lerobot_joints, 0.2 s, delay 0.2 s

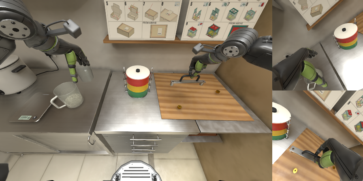R joints 119 64 -106 108 79 -69 49, 510 -289 240, -1 1 -100, 100 -3 -1, 0, tips 15 36 124, 17 56 124, 6 45 63, -10 43 56, -22 42 51. L joints 96 56 -58 120 78 -104 58, 433 231 317, 0 0 -100, -100 0 0, 96, tips 15 12 123, 21 -106 124, 4 -106 125, -13 -107 122, -28 -104 102. Torso joints 441. Base. Head 0 46. Camera 103 6 541, 70 0 -72, 0 -100 0
{"right_j1.pos": 119.3, "right_j2.pos": 63.8, "right_j3.pos": -106.3, "right_j4.pos": 108.4, "right_j5.pos": 78.9, "right_j6.pos": -69.5, "right_j7.pos": 49.1, "right_grip.pos": 0, "right_thumb_x.pos": 14.8, "right_thumb_y.pos": 36.1, "right_thumb_z.pos": 123.6, "right_index_x.pos": 16.8, "right_index_y.pos": 55.8, "right_index_z.pos": 124.5, "right_middle_x.pos": 6.3, "right_middle_y.pos": 45.1, "right_middle_z.pos": 63.1, "right_ring_x.pos": -10.1, "right_ring_y.pos": 43.1, "right_ring_z.pos": 55.7, "right_little_x.pos": -22.0, "right_little_y.pos": 42.2, "right_little_z.pos": 50.5, "left_j1.pos": 96.3, "left_j2.pos": 55.8, "left_j3.pos": -57.6, "left_j4.pos": 120.0, "left_j5.pos": 78.1, "left_j6.pos": -103.6, "left_j7.pos": 57.8, "left_grip.pos": 100, "left_thumb_x.pos": 15.0, "left_thumb_y.pos": 12.0, "left_thumb_z.pos": 123.1, "left_index_x.pos": 21.1, "left_index_y.pos": -105.7, "left_index_z.pos": 124.2, "left_middle_x.pos": 4.0, "left_middle_y.pos": -106.2, "left_middle_z.pos": 125.3, "left_ring_x.pos": -12.5, "left_ring_y.pos": -106.9, "left_ring_z.pos": 121.5, "left_little_x.pos": -28.1, "left_little_y.pos": -104.4, "left_little_z.pos": 102.2, "t1.pos": 440.6, "forward.pos": 0.0, "left.pos": 0.0, "turn_left.pos": 0.0, "pan.pos": 0.0, "tilt.pos": 45.8}

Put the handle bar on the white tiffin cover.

{"right_j1.pos": 120.9, "right_j2.pos": 46.9, "right_j3.pos": -105.7, "right_j4.pos": 100.2, "right_j5.pos": 82.5, "right_j6.pos": -70.7, "right_j7.pos": 56.7, "right_grip.pos": 0, "right_thumb_x.pos": 16.0, "right_thumb_y.pos": 48.1, "right_thumb_z.pos": 119.6, "right_index_x.pos": 18.2, "right_index_y.pos": 45.0, "right_index_z.pos": 120.0, "right_middle_x.pos": 6.3, "right_middle_y.pos": 45.1, "right_middle_z.pos": 63.1, "right_ring_x.pos": -10.2, "right_ring_y.pos": 43.3, "right_ring_z.pos": 55.6, "right_little_x.pos": -21.7, "right_little_y.pos": 42.2, "right_little_z.pos": 50.4, "left_j1.pos": 96.5, "left_j2.pos": 55.7, "left_j3.pos": -57.5, "left_j4.pos": 119.9, "left_j5.pos": 78.2, "left_j6.pos": -103.8, "left_j7.pos": 57.8, "left_grip.pos": 100, "left_thumb_x.pos": 15.0, "left_thumb_y.pos": 12.0, "left_thumb_z.pos": 123.1, "left_index_x.pos": 21.1, "left_index_y.pos": -105.6, "left_index_z.pos": 124.2, "left_middle_x.pos": 4.0, "left_middle_y.pos": -106.2, "left_middle_z.pos": 125.3, "left_ring_x.pos": -12.6, "left_ring_y.pos": -106.9, "left_ring_z.pos": 121.5, "left_little_x.pos": -28.2, "left_little_y.pos": -104.3, "left_little_z.pos": 102.2, "t1.pos": 439.2, "forward.pos": 0.0, "left.pos": 0.1, "turn_left.pos": 0.0, "pan.pos": 0.0, "tilt.pos": 45.8}
